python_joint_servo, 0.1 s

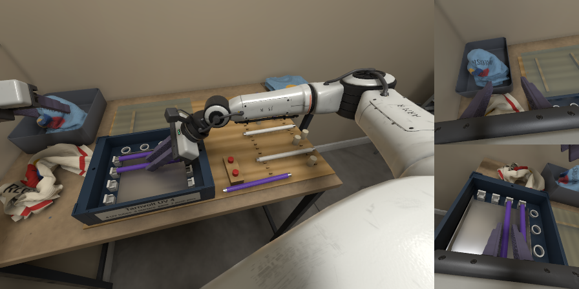R joints 79 45 -95 105 -90 31 -23, 508 -11 861, 27 71 -65, 96 -25 13, 24. L joints 61 23 -31 82 -143 82 13, 712 190 985, 68 -18 -71, -25 -97 0, 70. Torso joints 304. Base. Head -28 47. Camera 140 -37 1273, 60 -32 -73, -47 -88 0
right.servo_j([1.384, 0.780, -1.654, 1.836, -1.576, 0.547, -0.404])
right.gripper.move(0.024)
left.servo_j([1.069, 0.397, -0.543, 1.426, -2.489, 1.432, 0.231])
left.gripper.move(0.070)
torso.move(0.304)
base.move(0.000, 0.000, 0.000)
head.move(-0.487, 0.819)

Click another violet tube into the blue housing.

right.servo_j([1.441, 0.804, -1.617, 1.869, -1.540, 0.608, -0.364])
head.move(-0.486, 0.819)
